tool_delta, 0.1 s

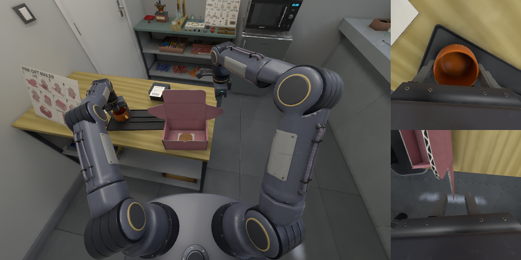R 109 484 512, 5 100 0, 1 0 100, 36. L -463 679 608, -5 99 9, 91 0 41, 86. Base. Head 0 54. Camera 718, 0 81 58, 100 0 0

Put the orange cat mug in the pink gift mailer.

R500500500 L500500497500500500495 E500499
